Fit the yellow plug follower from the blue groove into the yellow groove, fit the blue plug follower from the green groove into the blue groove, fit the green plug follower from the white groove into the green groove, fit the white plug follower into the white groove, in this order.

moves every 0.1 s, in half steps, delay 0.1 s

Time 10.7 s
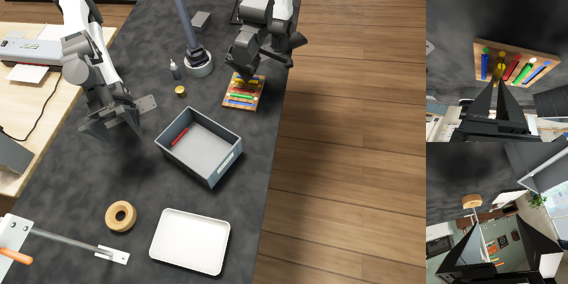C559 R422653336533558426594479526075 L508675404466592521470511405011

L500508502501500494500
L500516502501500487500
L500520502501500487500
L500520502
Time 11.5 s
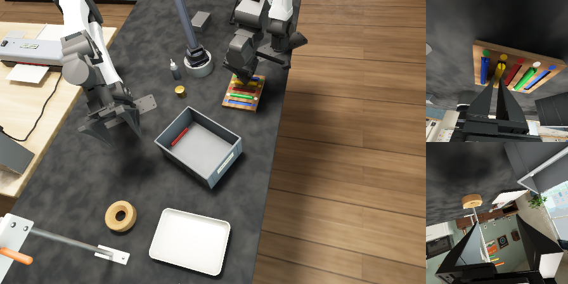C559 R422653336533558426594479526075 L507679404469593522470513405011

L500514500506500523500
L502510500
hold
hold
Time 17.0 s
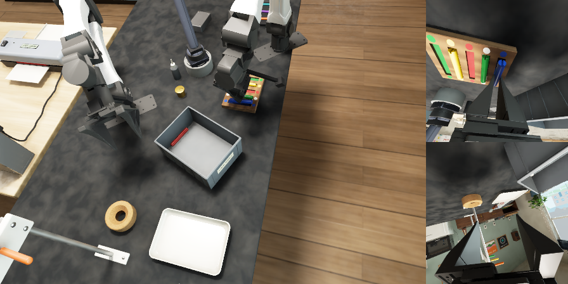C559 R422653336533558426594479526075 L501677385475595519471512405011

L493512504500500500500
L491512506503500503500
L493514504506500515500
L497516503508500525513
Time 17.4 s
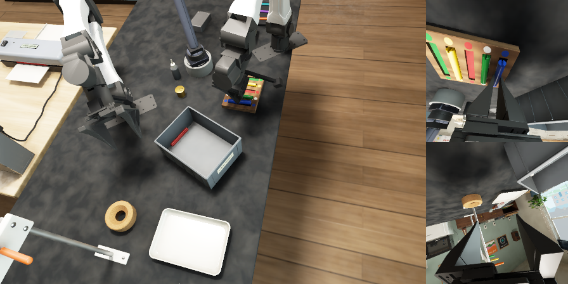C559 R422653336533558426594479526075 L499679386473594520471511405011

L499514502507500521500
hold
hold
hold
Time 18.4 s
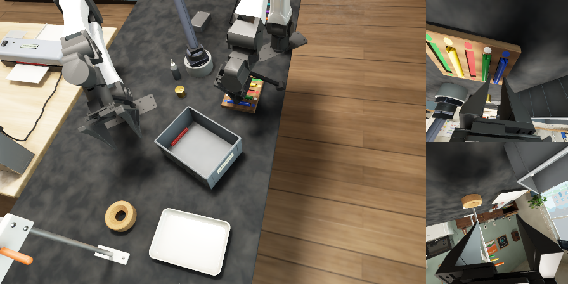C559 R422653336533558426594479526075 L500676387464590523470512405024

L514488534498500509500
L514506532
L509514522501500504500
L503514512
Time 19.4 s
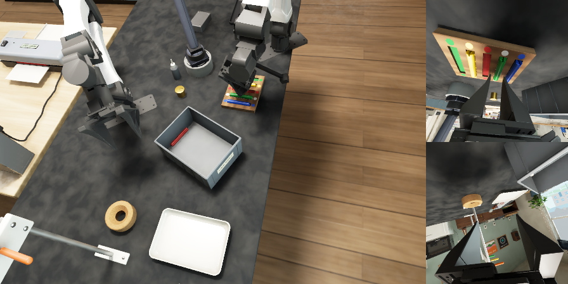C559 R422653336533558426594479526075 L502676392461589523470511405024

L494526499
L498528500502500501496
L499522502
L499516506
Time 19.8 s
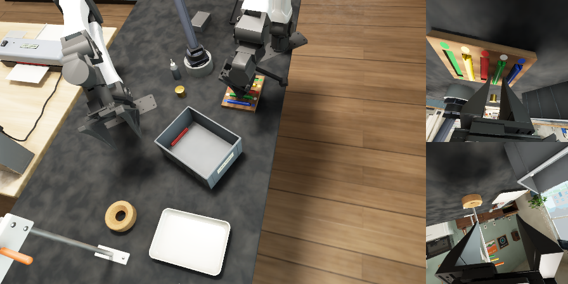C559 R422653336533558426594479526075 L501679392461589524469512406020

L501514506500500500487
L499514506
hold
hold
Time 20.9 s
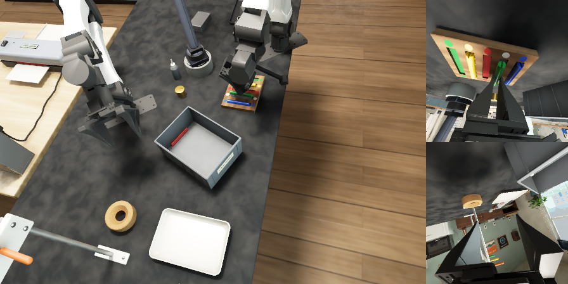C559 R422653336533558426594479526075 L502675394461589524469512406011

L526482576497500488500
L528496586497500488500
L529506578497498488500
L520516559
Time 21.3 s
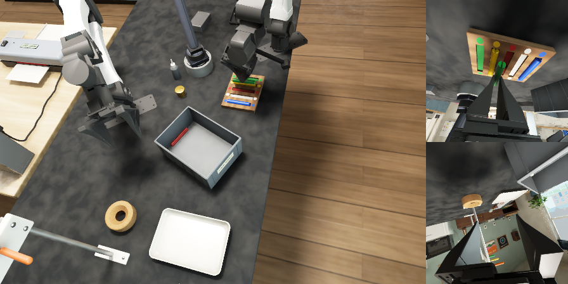C559 R422653336533558426594479526075 L506673405466592521470511405011

L513520536501498494500
L507518519
L504510507500500498500
hold
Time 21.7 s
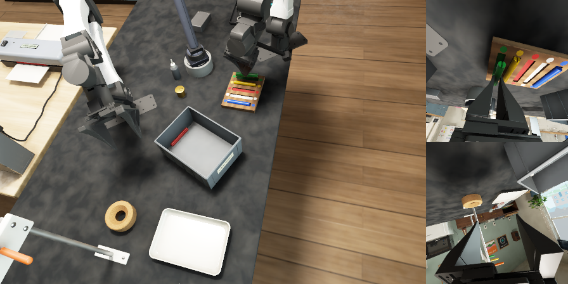C559 R422653336533558426594479526075 L508676411469593521471512405011

L500500502
L500500502
L504506499499502496500
L506514499499504494500
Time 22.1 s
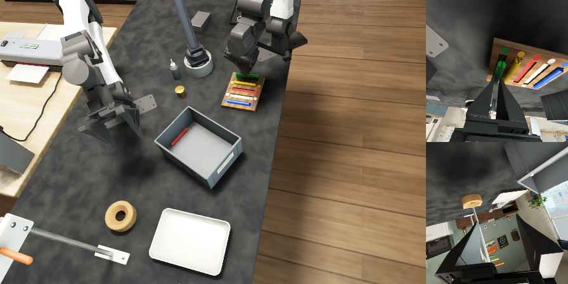C559 R422653336533558426594479526075 L508676411469593521471511405011

L506518501498502492500
L503516503
L497512505501500498500
L491510504503500503500
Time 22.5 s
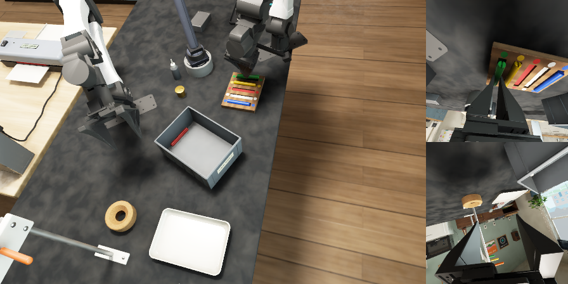C559 R422653336533558426594479526075 L509678411472594520470511405011

L493514504506500515500
L497516503508500525513
L500514502507500523500
hold
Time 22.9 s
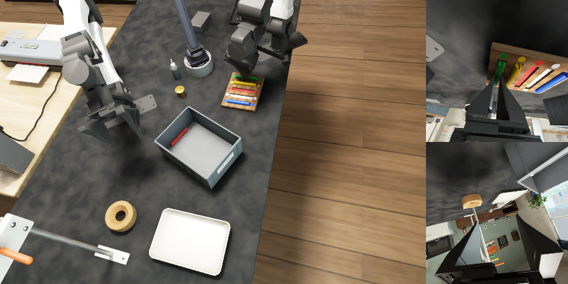C559 R422653336533558426594479526075 L507679411464590523469512406024

hold
L504510501500500500500
hold
hold
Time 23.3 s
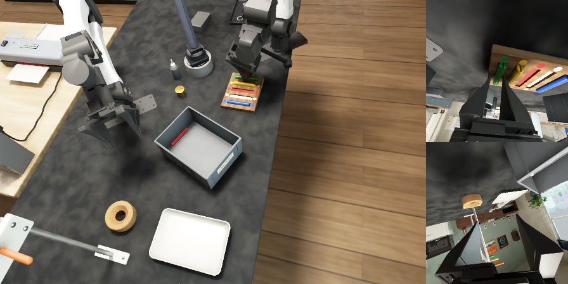C559 R422653336533558426594479526075 L507679411460588524469512406024

L501486498498502500500
L498464492
L494446475494504499500
L488438449489506496492
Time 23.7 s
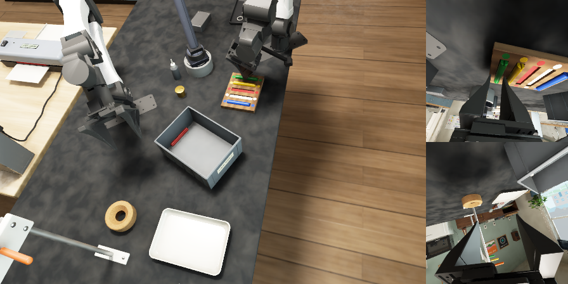C559 R422653336533558426594479526075 L507675411460588525468512406024

L479442419482508494500
L469450396479510491500
L459458380475512489500
L454462373473514488500
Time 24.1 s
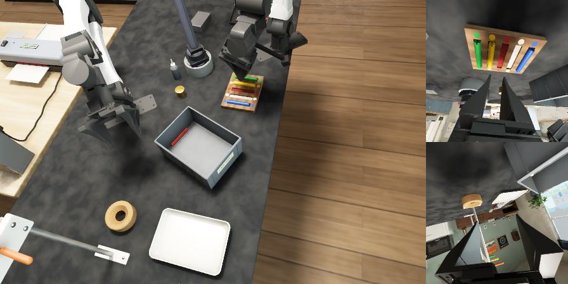C559 R422653336533558426594479526075 L502666395464592516464502407024

L451466370471514488500
L448470366471514488500
L445476365471514488500
L441480364471512488500
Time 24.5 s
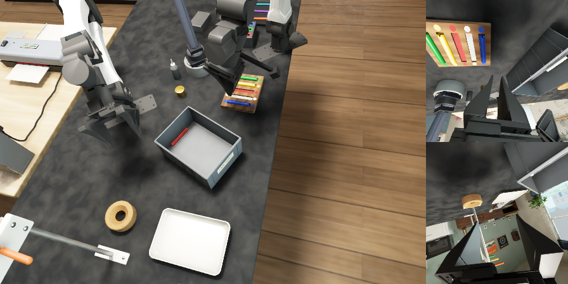C559 R422653336533558426594479526075 L493660373471596502457489410016

L439482362471512488500
L438486367471512488500
L436492369469512489500
L434504376469512489500
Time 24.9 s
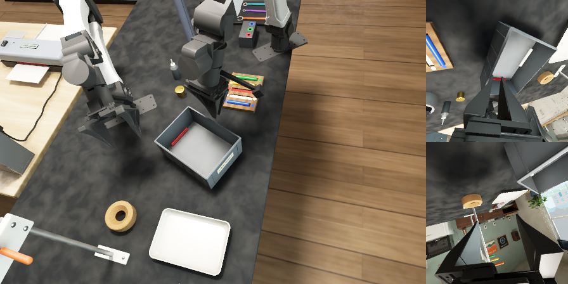C559 R422653336533558426594479526075 L483657350477597487451477416016

L433522380469510489500
L437546391471510488500
L452572417479508491500
L469588446486506491500
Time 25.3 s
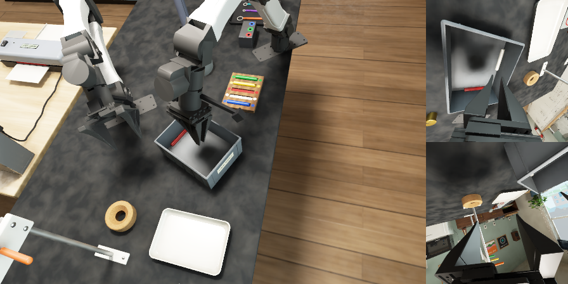C559 R422653336533558426594479526075 L472663332482594472445467424016

L481578472
L489556488
L493534496
L496524499
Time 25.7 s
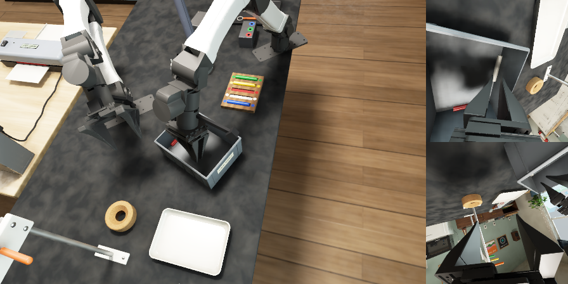C559 R422653336533558426594479526075 L470672329483594469444465425016

hold
hold
hold
L488520495500502500500
L480528486500504500500
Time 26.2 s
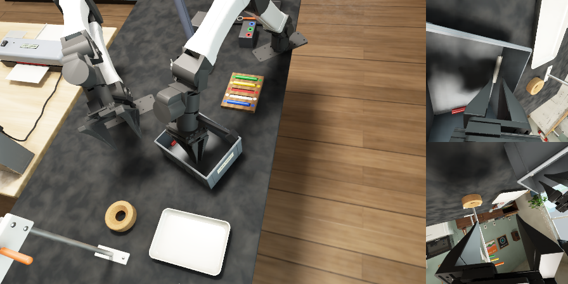C559 R422653336533558426594479526075 L469673328483593469444465425016

L477540483500506500500
L481542482
L487542489
L493538496500502500500
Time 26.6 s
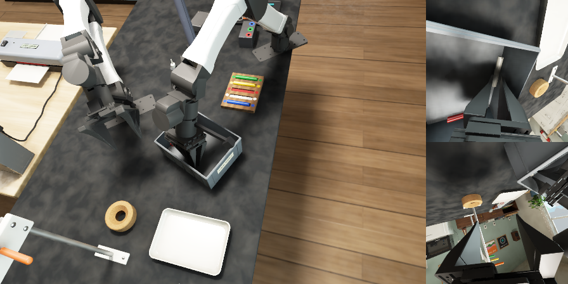C559 R422653336533558426594479526075 L467680327483594470442466426016

L496532501
L499528504
L501520506
L504514509
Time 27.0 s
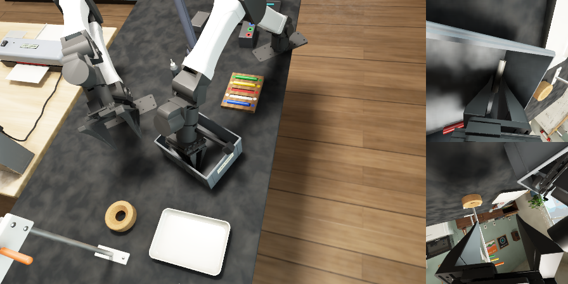C559 R422653336533558426594479526075 L466683326482593469442464427016

L503512514505500495500
L504514518510500491500
L508514517512500491500
L508512517512500491491
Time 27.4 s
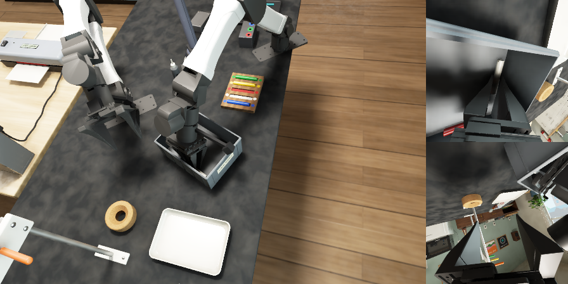C559 R422653336533558426594479526075 L467684326484594470441466426016

hold
hold
hold
hold
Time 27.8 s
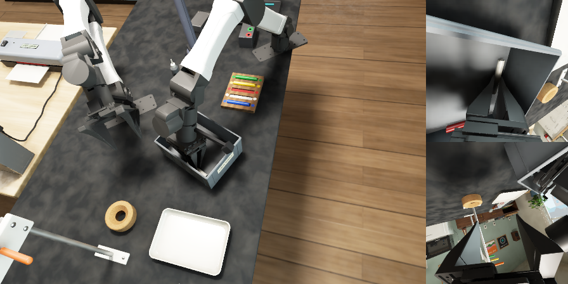C559 R422653336533558426594479526075 L467683327486595472440469426011

hold
L507494513503500497500
L508474519501500498500
L511454530503498497500
L514440540505494497500
L521424555509490496500
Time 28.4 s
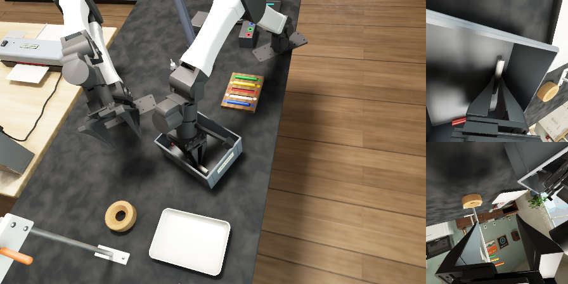C559 R422653336533558426594479526075 L469679331487596474441472425011

L529414569511486495500
L534408584515482492500
L539408594514480490500
L545418604518480488500
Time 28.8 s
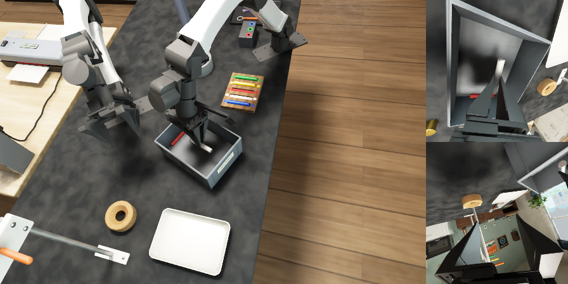C559 R422653336533558426594479526075 L474666344494598481447481418011

L553426611517478486500
L561448617517478486500
L568470622517476484500
L570498621514478482500
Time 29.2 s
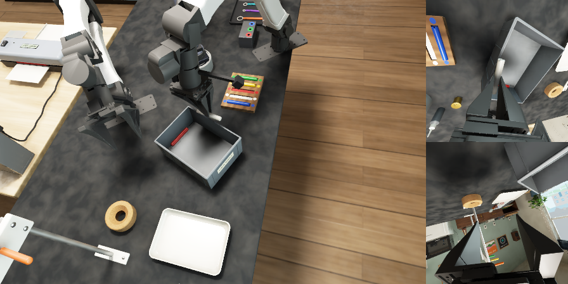C559 R422653336533558426594479526075 L484656363503600491456493410011

L571520619512478483500
L572540612512478483500
L570552603510480483500
L560558587508482484500
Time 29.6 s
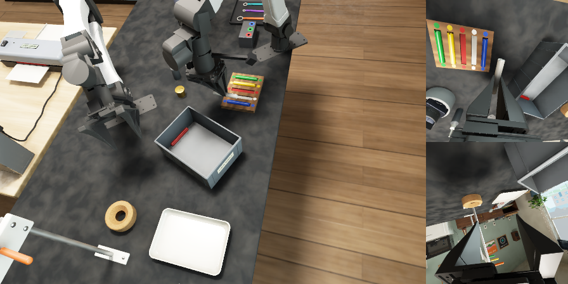C559 R422653336533558426594479526075 L496662381514599499468504405011

L550560570507486486500
L533552546506490490500
L521542526
L509528512501498498500
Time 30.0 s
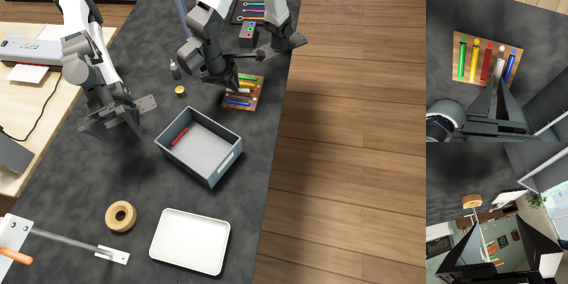C559 R422653336533558426594479526075 L503671390521598504474509404011

L505518505500500498500
hold
hold
hold
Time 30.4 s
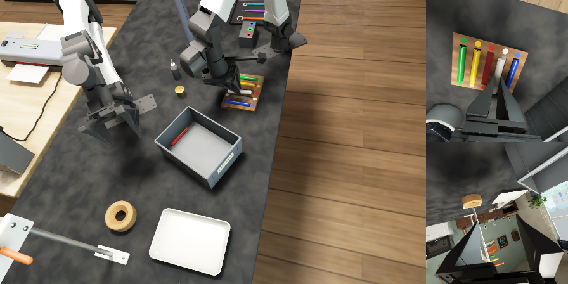C559 R422653336533558426594479526075 L503673391521598504474509404011

L505508495499504496500
L510512489499510494500
L506514492499510494500
L503514495499506494500
L501514498499502494500
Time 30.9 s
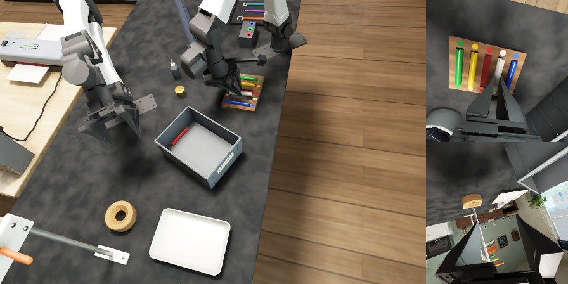C559 R422653336533558426594479526075 L504675390524597502471509405011

L500514498
L497512503
L495508503501500504500
L495510505506498515500
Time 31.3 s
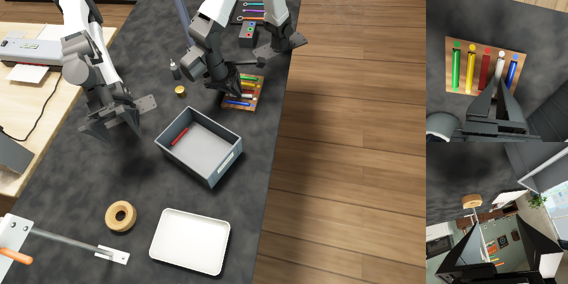C559 R422653336533558426594479526075 L504677389525597502470509405011

L497512503508498525513
L499510502506498525500
hold
hold
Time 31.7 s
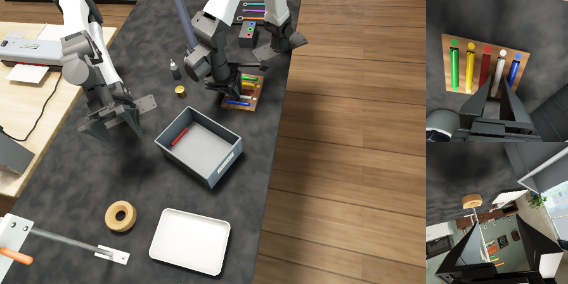C559 R422653336533558426594479526075 L503678390514599505471509405024

hold
hold
L500482498
L497462497499500502500
L497434497
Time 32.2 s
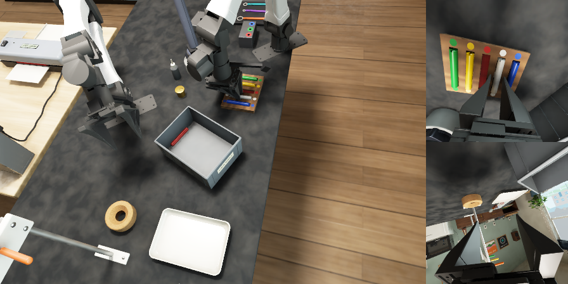C559 R422653336533558426594479526075 L503677390513599506471509405024

L498416499
L499404504
L504402507
L507418511
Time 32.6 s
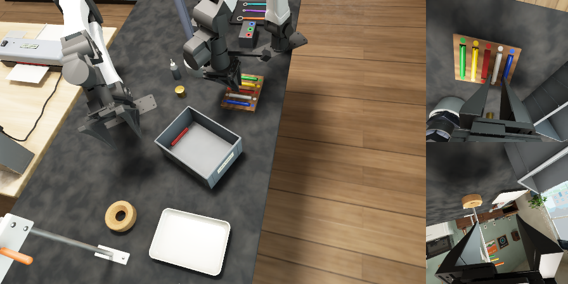C559 R422653336533558426594479526075 L503664390512599505470508405024

L508438517
L512468524
L512488526
L508498519
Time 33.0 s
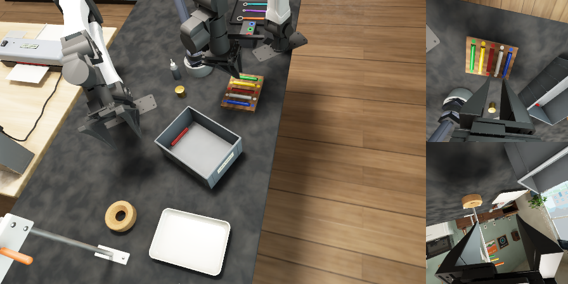C559 R422653336533558426594479526075 L505655392512599505470508405024

hold
L502500508
hold
hold
